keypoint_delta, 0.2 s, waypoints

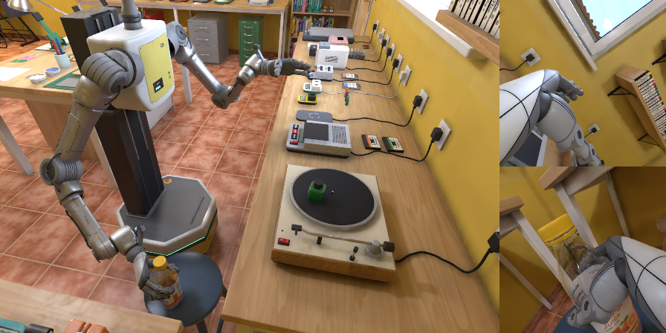R -251 889 493, 89 44 -9, -6 -8 -100, 63, tips 11 2 134, 26 83 135, 8 80 135, -10 87 131. L 162 382 1051, 15 -9 -98, -98 10 -16, 104, tips 9 10 133, 25 -112 135, 7 -113 135, -11 -113 131. Camera 1463, 0 63 78, 100 -1 0

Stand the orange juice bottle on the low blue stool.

R500501500500501505500500496t500500500i500500500m499500500r500501500 L500500500500500500500500500
